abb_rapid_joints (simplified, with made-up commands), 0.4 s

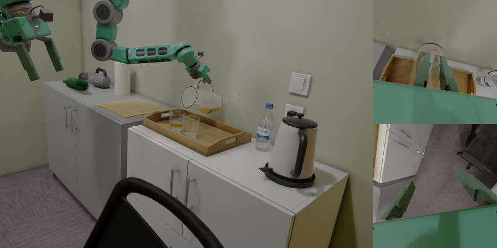R joints -14 27 14 81 139 148 -104, 543 -25 359, 6 33 -94, 92 -39 -8, 104. L joints 64 -40 20 119 113 84 36, 20 627 243, -38 68 -62, 87 49 0, 21. Torso joints 608. Base. Camera 1405 133 499, -91 26 -31, 25 97 7
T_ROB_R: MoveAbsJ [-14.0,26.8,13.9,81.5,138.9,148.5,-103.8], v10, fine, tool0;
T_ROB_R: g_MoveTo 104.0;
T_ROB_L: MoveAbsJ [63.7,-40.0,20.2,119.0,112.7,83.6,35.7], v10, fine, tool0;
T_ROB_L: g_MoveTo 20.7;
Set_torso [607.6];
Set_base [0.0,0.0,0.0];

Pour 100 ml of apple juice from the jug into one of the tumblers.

T_ROB_R: MoveAbsJ [-14.1,26.9,13.9,81.5,139.0,148.3,-103.7], v10, fine, tool0;
T_ROB_L: MoveAbsJ [58.4,-32.2,21.9,112.1,108.8,90.3,35.5], v150, fine, tool0;
T_ROB_L: g_MoveTo 0.1;
Set_base [0.0,0.1,0.0];
